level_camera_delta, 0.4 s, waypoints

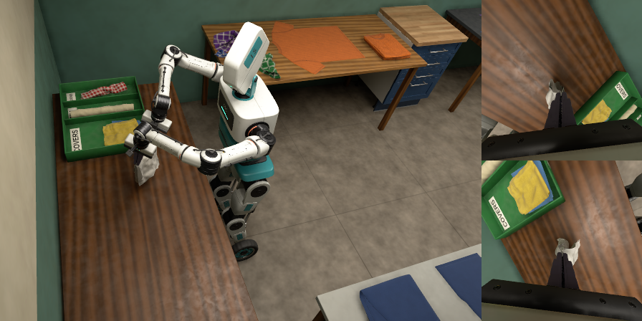R -271 1361 1278, -26 97 -3, 94 24 -26, 2. L -308 1359 1148, -20 96 19, -93 -24 26, 3. Base. Camera 1606, 9 74 66, 99 -12 0

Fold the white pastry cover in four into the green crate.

R500500500500500500498 L500501500500500500497 B500500500
